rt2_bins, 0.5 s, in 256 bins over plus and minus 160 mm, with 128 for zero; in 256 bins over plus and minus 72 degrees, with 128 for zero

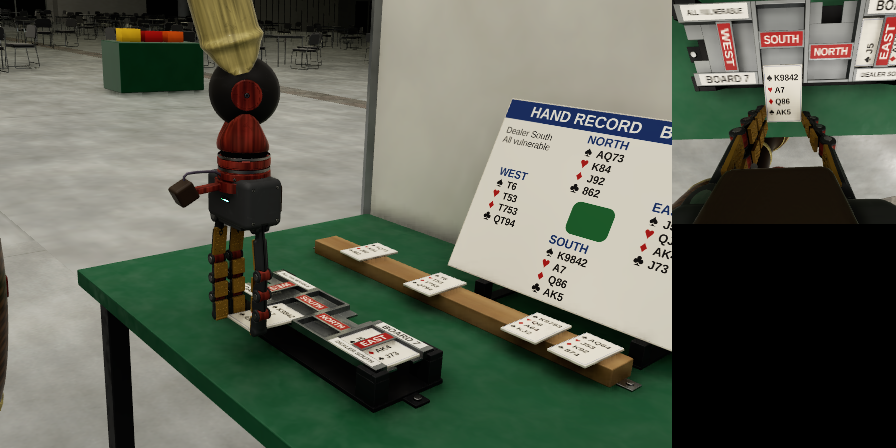R 430 -221 923, 0 0 -100, -1 -100 0, 56. Base. Camera -21 -907 1290, 63 72 -29, 76 -65 4

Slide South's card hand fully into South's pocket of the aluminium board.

0 137 128 127 128 128 128 158 128 128 128
